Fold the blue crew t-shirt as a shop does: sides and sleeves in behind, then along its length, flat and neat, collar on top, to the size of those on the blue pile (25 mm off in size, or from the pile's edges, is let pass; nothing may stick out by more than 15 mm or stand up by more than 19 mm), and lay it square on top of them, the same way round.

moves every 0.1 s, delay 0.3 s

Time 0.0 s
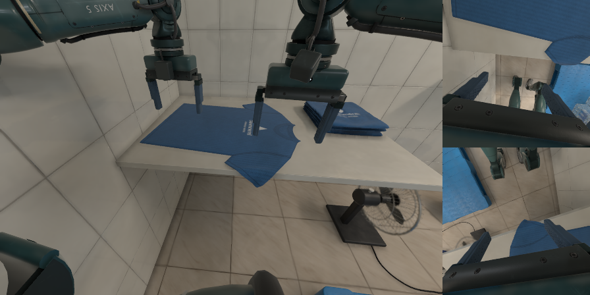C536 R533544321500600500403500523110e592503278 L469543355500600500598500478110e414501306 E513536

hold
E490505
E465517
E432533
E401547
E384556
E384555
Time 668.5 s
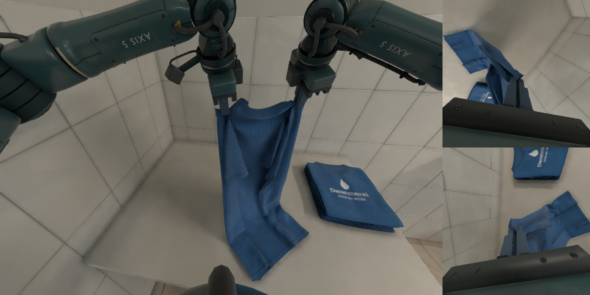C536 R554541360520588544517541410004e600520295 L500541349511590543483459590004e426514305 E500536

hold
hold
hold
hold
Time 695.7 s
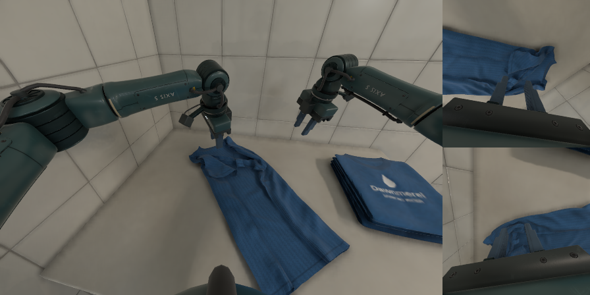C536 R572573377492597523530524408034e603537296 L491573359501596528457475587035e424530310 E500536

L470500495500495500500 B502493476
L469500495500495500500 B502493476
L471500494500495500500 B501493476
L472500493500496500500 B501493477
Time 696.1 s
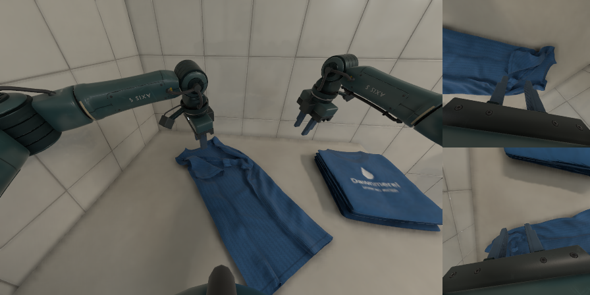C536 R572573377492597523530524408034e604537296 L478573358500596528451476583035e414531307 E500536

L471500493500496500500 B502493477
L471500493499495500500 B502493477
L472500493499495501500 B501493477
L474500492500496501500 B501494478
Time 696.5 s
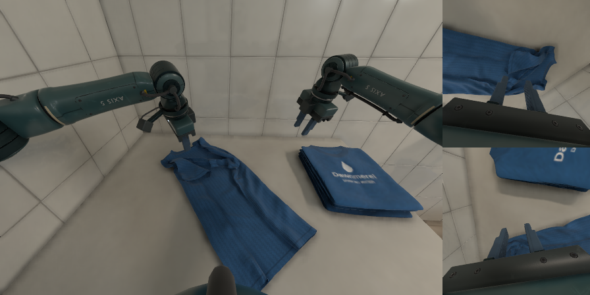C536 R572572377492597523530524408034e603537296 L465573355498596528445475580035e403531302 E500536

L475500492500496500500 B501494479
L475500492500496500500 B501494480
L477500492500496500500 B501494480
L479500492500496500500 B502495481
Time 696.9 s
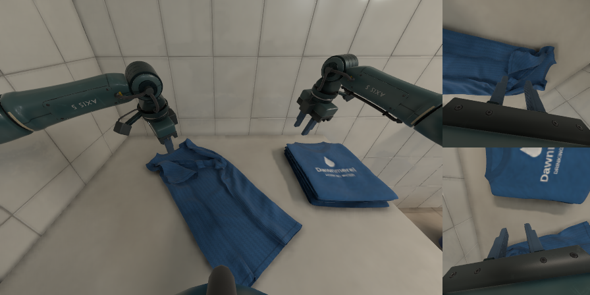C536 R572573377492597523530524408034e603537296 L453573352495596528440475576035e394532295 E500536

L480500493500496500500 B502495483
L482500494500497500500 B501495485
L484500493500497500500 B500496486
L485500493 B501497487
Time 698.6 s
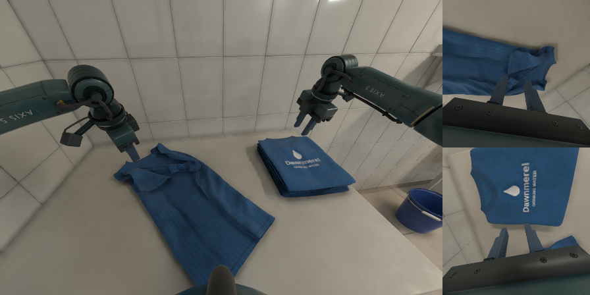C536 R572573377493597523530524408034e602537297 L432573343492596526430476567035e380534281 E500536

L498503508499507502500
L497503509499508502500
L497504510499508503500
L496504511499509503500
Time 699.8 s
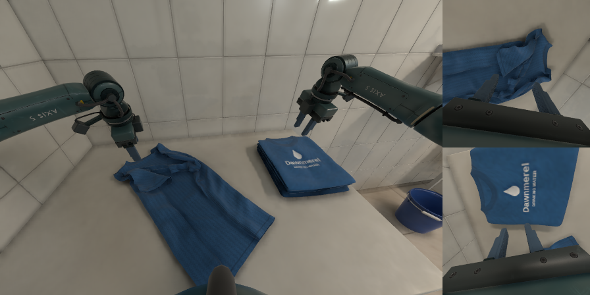C536 R572573377493597523530524408034e603537297 L428578357490596527466472590071e384535286 E500536

L494509515499516505500
L494509515499516505500
L495509515499516505500
L495509515498516505500
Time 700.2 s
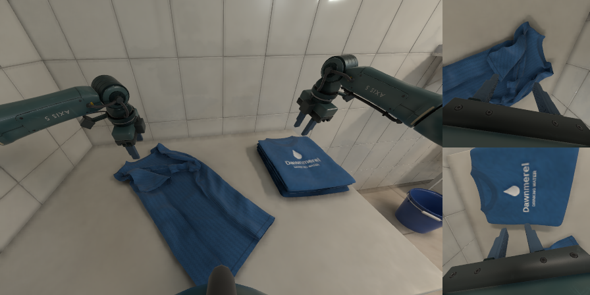C536 R572573377493597523530524408034e602537297 L425582363489596527489472595071e387536289 E500536

L494510515499516506500
L495510514499516506500
L495510513499517505500
L495511513499517505500
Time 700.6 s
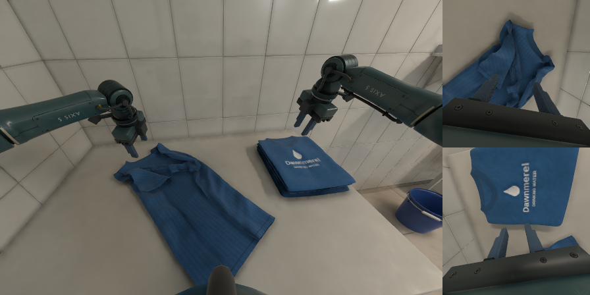C536 R572573377493597523530524408034e602537297 L423586370488595528515474595071e390538292 E500536

L495511513499516506500
L495511512499516506500
L495511512500516505500
L495512511500516505500
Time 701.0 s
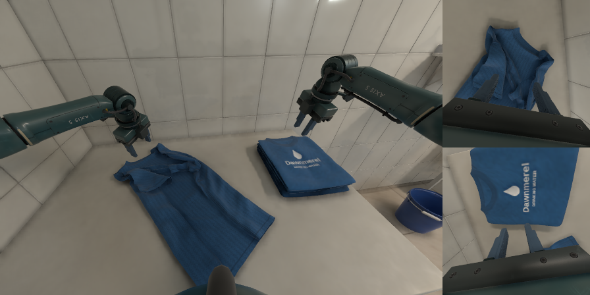C536 R572573377493597523530524408034e603537297 L421591376487595529540479589071e392539294 E500536

L495512511499515505500
L496512511499515505500
L497512510499515505500
L496512509500514505500
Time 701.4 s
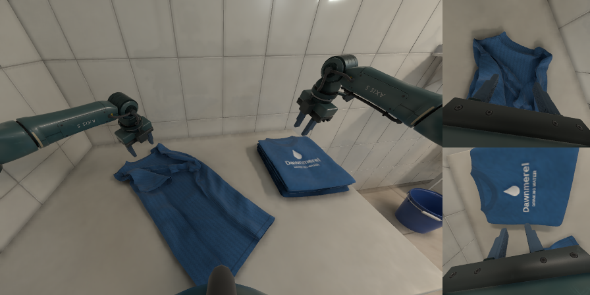C536 R572573377493597523530524408034e603537297 L419596381487594531562484577071e394542296 E500536

L496511508500513504500
L497510508499513504500
L497511507499512504500
L497511506500511504500
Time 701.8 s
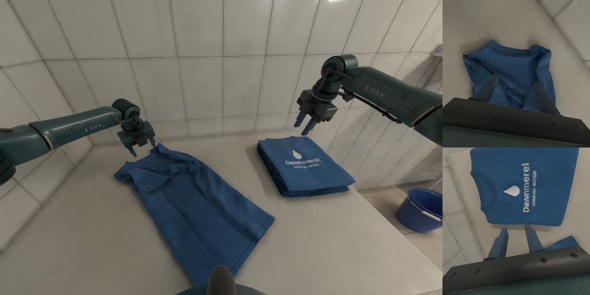C536 R572573377493597523530524408034e603537297 L417601385487593533578489562071e397544298 E500536

L497510506500511504500
L498508505500510503500
L498508504499509503500
L498508504499508503500
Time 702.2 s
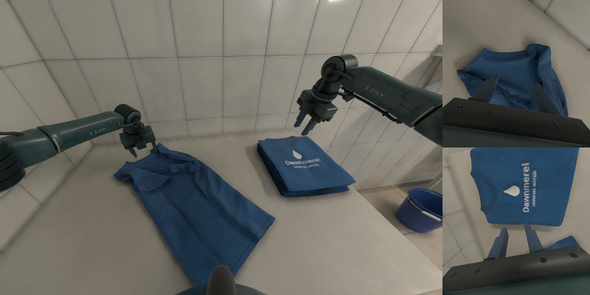C536 R572573377493597523530524408034e603537297 L416606388487593534588495547071e398546299 E500536

L498507503500506502500
L499505503500505501500
L499502502500503501500
hold
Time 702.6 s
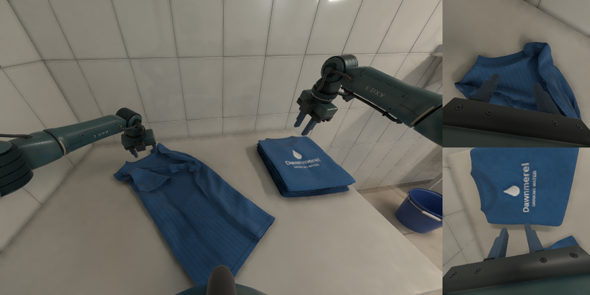C536 R572573377493597523530524408034e602537297 L415609390487593535593499536071e400548300 E500536

hold
L499504500
L499510500501500500500
L498514501
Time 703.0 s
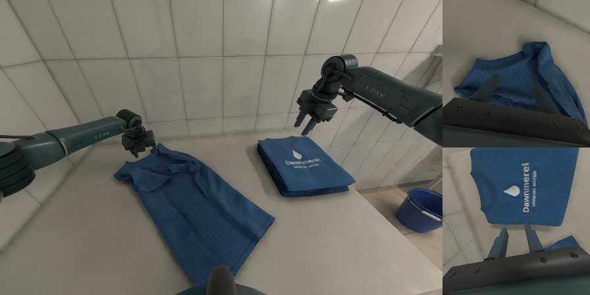C536 R572573377493597523530524408034e602537297 L415610390488593535594500533071e400548300 E500536

L498516501501500500500
L498517501502500501500
L498517501
L498514501
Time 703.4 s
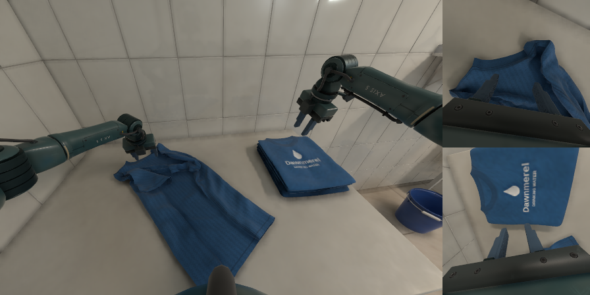C536 R572573377493597523530524408034e603537297 L414615391488592536594500533071e400551300 E500536

L498511501501500500500
hold
hold
L500500500
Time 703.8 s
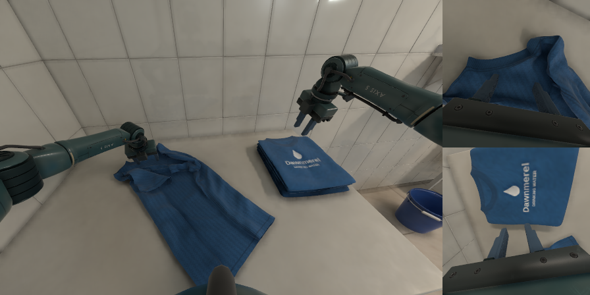C536 R572573377493597523530524408034e602537297 L413621391487591538594500533071e401554300 E500536

hold
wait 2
L500501501
L500502501
L500502501
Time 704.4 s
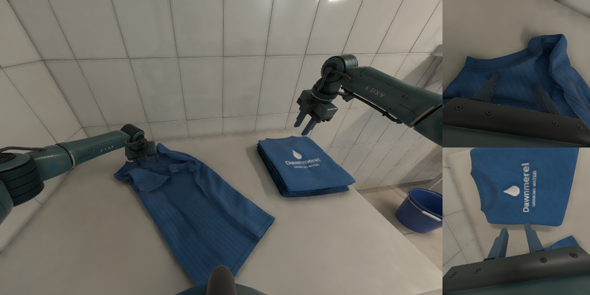C536 R572573377493597523530524408034e603537297 L413622391487591538594500533071e401554300 E500536

L500502501
L500502501
L500502501
L500502500
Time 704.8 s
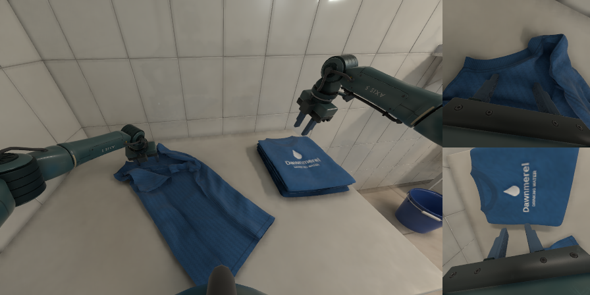C536 R572573377493597523530524408034e603537297 L413623392487591538594500533071e402555300 E500536

L500503500
hold
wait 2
L499502502
L499502504501500500500
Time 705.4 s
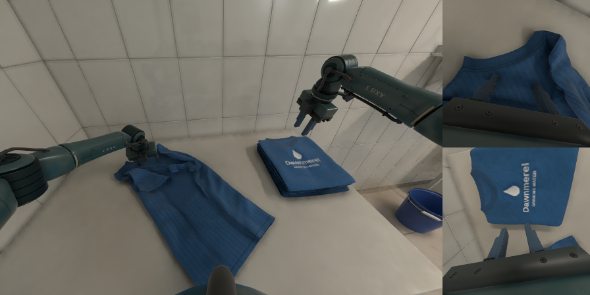C536 R572573377493597523530524408034e602537297 L413623392487591539594500533071e402555300 E500536

L499502505
L499502505501500501500
L498501506502500501500
L498501507502500501500
L498500508502500501500
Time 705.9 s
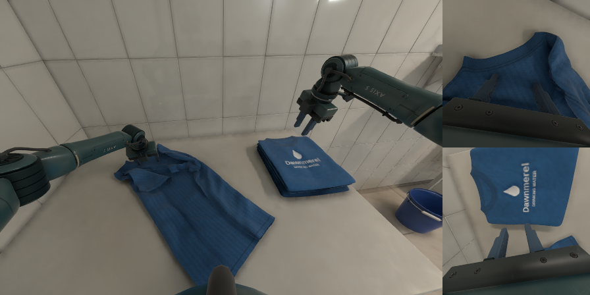C536 R572573377493597523530524408034e602537297 L412623394486591540594500533071e404555301 E500536

L499500509503500501500
L498500509503500501500
L498499508503500501500
L499499508503500501500
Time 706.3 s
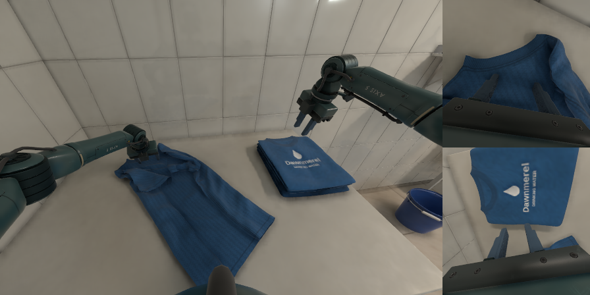C536 R572573377493597523530524408034e602537297 L412623397485589542594500533071e406556302 E500536

L498499509502500501500
L498500509502500501500
L499500509503500501500
L498501508
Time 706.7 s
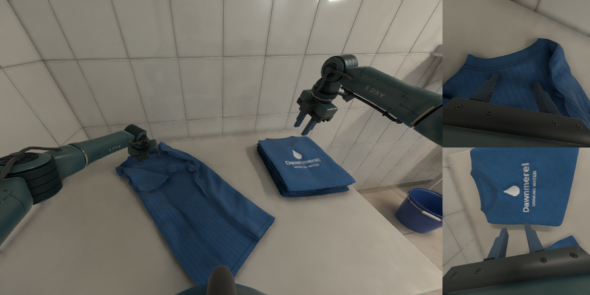C536 R572573377493597523530524408034e603537297 L411622400484587546594500533071e409556303 E500536

L498501507502500500500
L499502506
L499502504501500501500
L500502502
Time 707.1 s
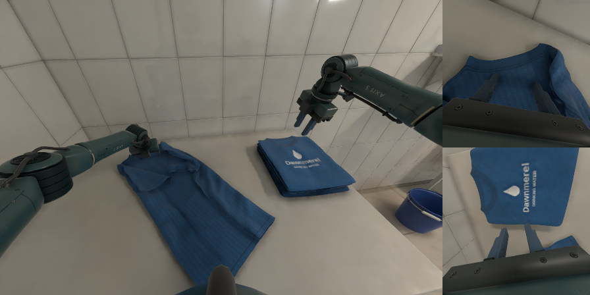C536 R572573377493597523530524408034e603537297 L410622404483586549594500533071e412558305 E500536

hold
hold
L499502500
hold
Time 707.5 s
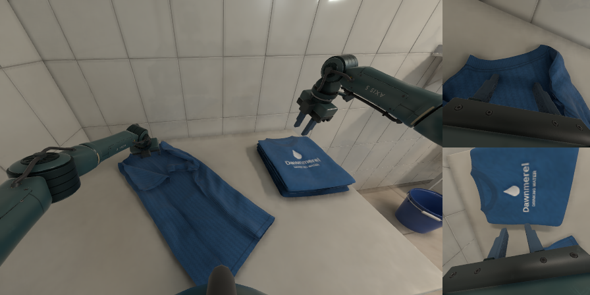C536 R572573377493597523530524408034e602537297 L410623405482585550594500533071e414558305 E500536

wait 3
L500497498
L500492496499500500500
L499488496498500499500
L500485495
L501483493498500499500
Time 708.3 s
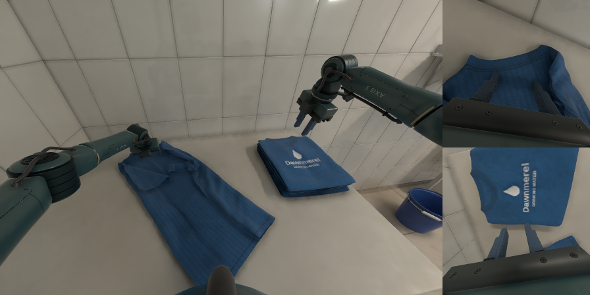C536 R572573377493597523530524408034e602537297 L410622405482585550594500533071e412557305 E500536

L502483492498500499495
L505483492497500499500
L508484490495499498495
L514483489494499497500
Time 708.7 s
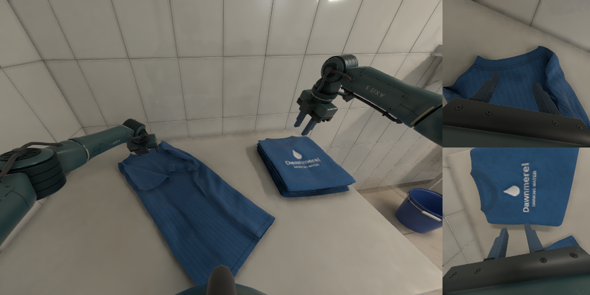C536 R572573377493597523530524408034e603537297 L410615402484586547594500533071e407552303 E500536

L518484489494499498495
L522484489494499498500
L525486488494499497495
L527489487494499497500
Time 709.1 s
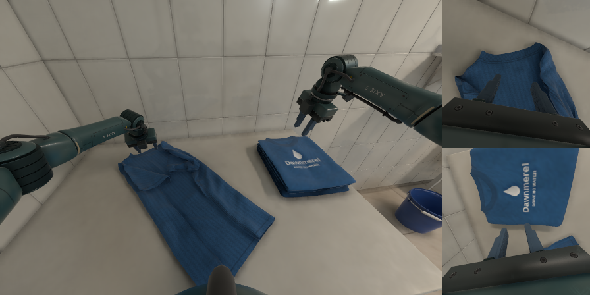C536 R572573377493597523530524408034e603537297 L415608398486590541594499534058e405548303 E500536

L526492486494499498495
L524495486494499498500
L522499485493498497495
L521501485493498497500
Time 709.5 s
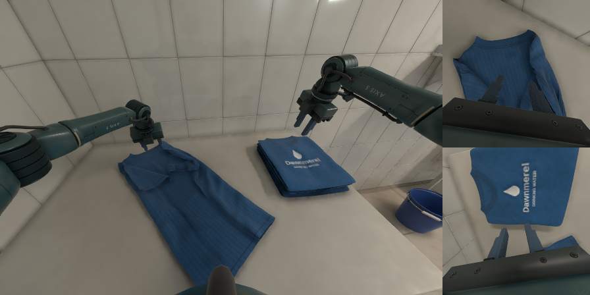C536 R572573377493597523530524408034e603537297 L426602392489594533593499535048e407545304 E500536

L520501485494499498500
L518501486495499498500
L517501486495498498500
L515502487495498498500
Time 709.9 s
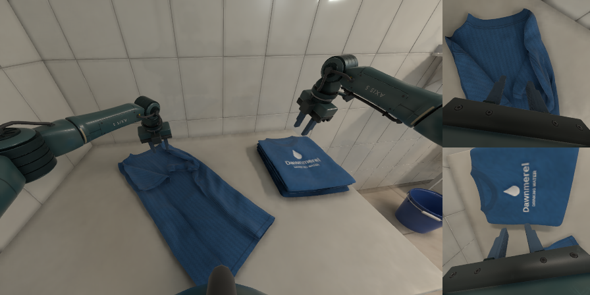C536 R572573377493597523530524408034e602537297 L436601386492597523593499538042e409544305 E500536

L514502489496499499500
L512502490496499499500
L509502492497499499500
L505501496
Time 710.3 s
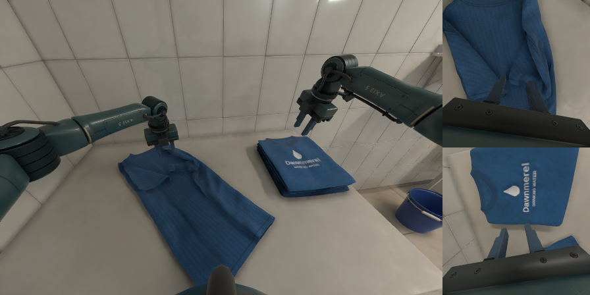C536 R572573377493597523530524408034e602537297 L443602380494598516592499540042e410544306 E500536

hold
hold
hold
L499502500499500500512
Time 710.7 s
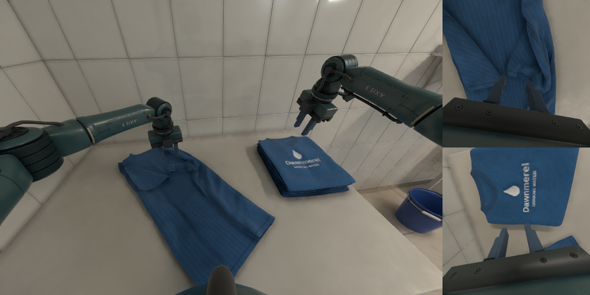C536 R572573377493597523530524408034e603537297 L446603377494599513591500541042e411544306 E500536

L499505501
L499508501499500499500
L498509501499500499500
L497509502499500499500
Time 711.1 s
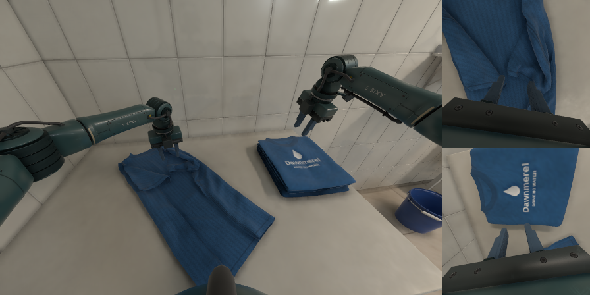C536 R572573377493597523530524408034e603537297 L446603377494599512591500541054e412545306 E500536

L498511502498500500500
L498512501498500500500
L499513501498500499500
L498513501
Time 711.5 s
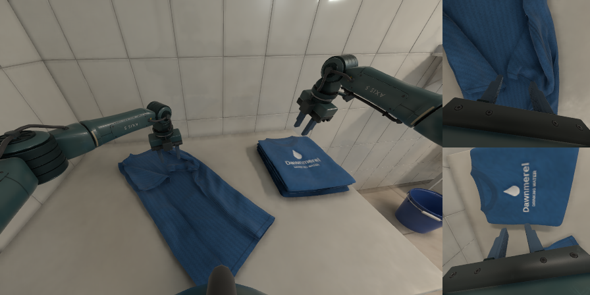C536 R572573377493597523530524408034e603537297 L445608378496599510591500541054e413547307 E500536

L498514501498500499500
L499514501
L500513501499500500500
L499512500499500500500
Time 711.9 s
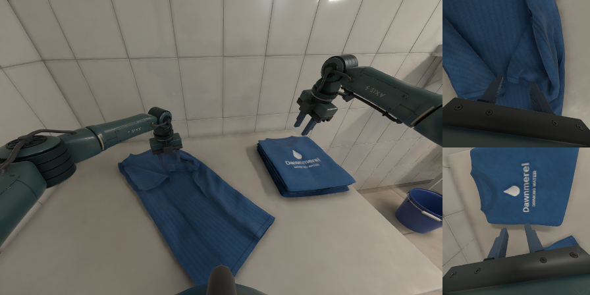C536 R572573377493597523530524408034e603537297 L444614378497600507591500541054e415550307 E500536

L499512500
L499510500
L500509500499500499500
L500508500
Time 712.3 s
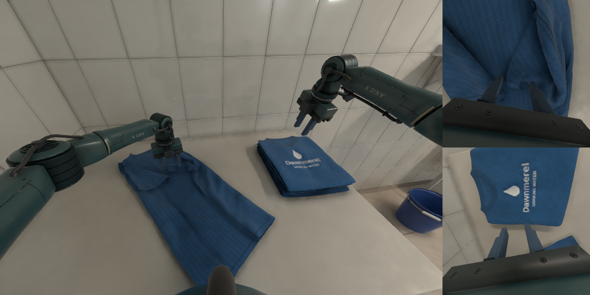C536 R572573377493597523530524408034e603537297 L444619379497600505591500541054e417553307 E500536

L500506500
L500503500
hold
hold
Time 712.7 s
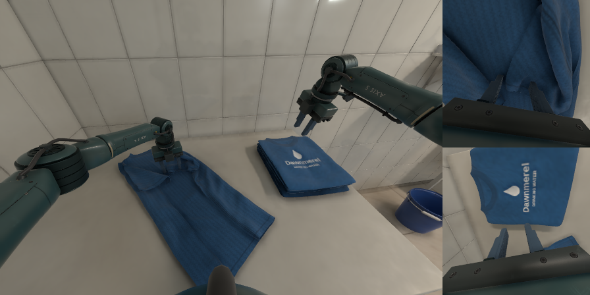C536 R572573377493597523530524408034e603537297 L444623379498600504591500541054e418555307 E500536

hold
hold
L500500500500500500495
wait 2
L500500500500500500495
hold
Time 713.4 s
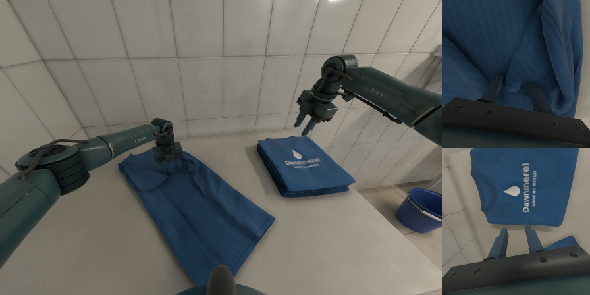C536 R572573377493597523530524408034e602537297 L444623379498600505591500541049e418555307 E500536

hold
L500500500500500500495
hold
L500500500500500500496
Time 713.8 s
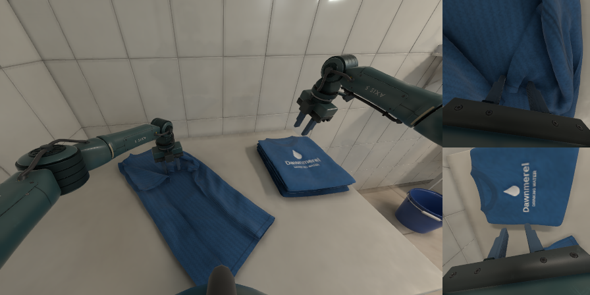C536 R572573377493597523530524408034e602537297 L444623379498600505591500541044e418555307 E500536

hold
hold
hold
L500500500500500500495
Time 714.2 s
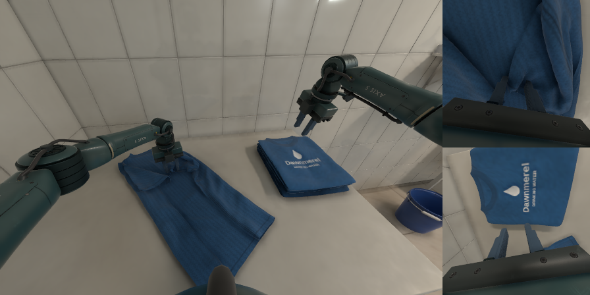C536 R572573377493597523530524408034e602537297 L444623379498600505591500541035e418555307 E500536

hold
L500500500500500500496
hold
hold
hold
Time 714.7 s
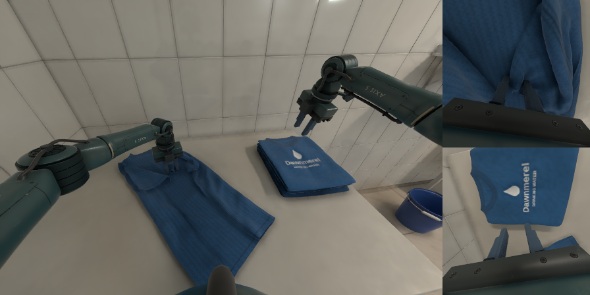C536 R572573377493597523530524408034e602537297 L444623379498600505591500541026e418555307 E500536

L499500500500500500495
hold
L500500500500500500496
hold
hold
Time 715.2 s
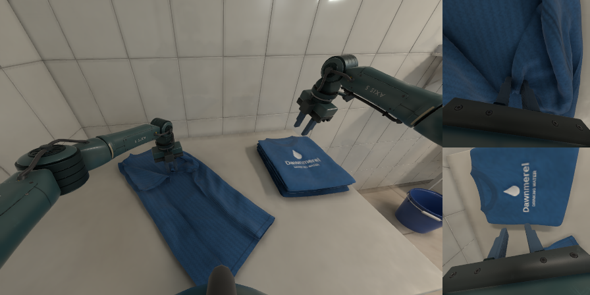C536 R572573377493597523530524408034e603537297 L444623379498600505591500541021e418555307 E500536

hold
L500500500500500500495
hold
L500500500500500500497
hold
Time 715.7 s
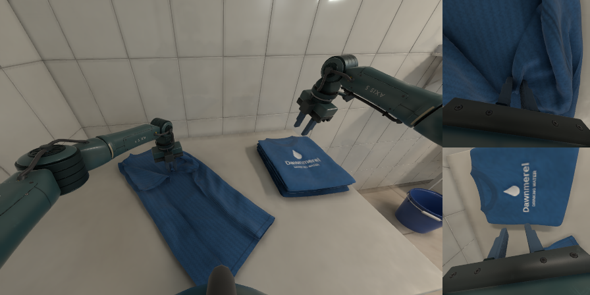C536 R572573377493597523530524408034e603537297 L444623379498600505591500541013e418555307 E500536

L500500500500500500497
hold
hold
hold
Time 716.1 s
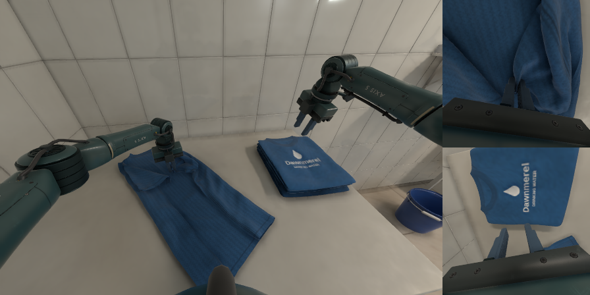C536 R572573377493597523530524408034e602537297 L444623379498600505591500541005e418555307 E500536

L500500500500500501497
hold
hold
L500501500500500500505
hold
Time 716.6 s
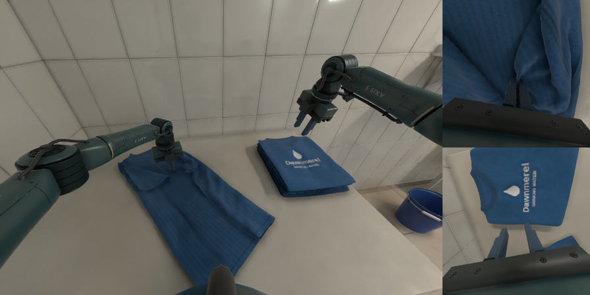C536 R572573377493597523530524408034e603537297 L444623379498600505591500541003e418555308 E500536

L500500500
hold
hold
hold
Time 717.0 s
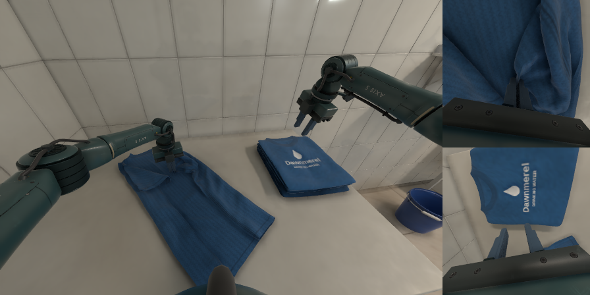C536 R572573377493597523530524408034e603537297 L444623379498600505591500541004e418555308 E500536

L498498500
L497496499500502500500
L497494499500503499500
L496493499500504499500
L495492499500504500500
L494492498500504500500
